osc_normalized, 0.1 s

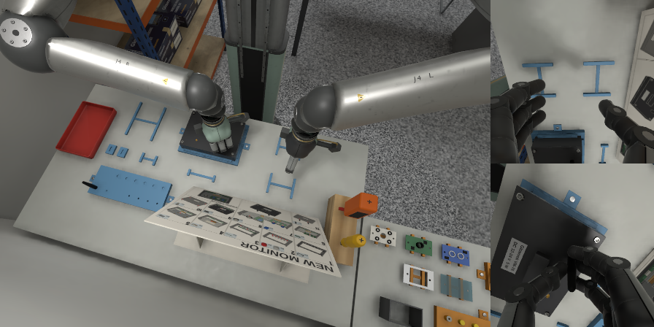R 323 -7 85, 0 1 -100, 83 55 0, 10, tips 0 -14 145, 23 4 145, 0 14 147, -23 3 145. L 330 226 129, -1 0 -100, 99 -11 -1, 69, tips 0 44 145, 23 -43 147, 0 -43 147, -23 -43 147. Base. Camera 621 170 789, -33 -11 -94, -26 96 -2

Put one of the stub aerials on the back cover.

[-0.002, -0.005, 0.001, 0.001, -0.002, 0.315, 0.82, 0.000, -0.007, -0.004, 0.000, 0.000, 0.000, 0.000, 0.011, 0.000, 0.000, 0.000, 0.000, 0.000, 0.000, 0.000, 0.000, 0.000, 0.000, -0.10, 0.000, 0.000, 0.000, 0.000, 0.000, 0.000, 0.000, 0.000, 0.000, 0.000, 0.000, 0.000, 0.000, 0.000, 0.000]
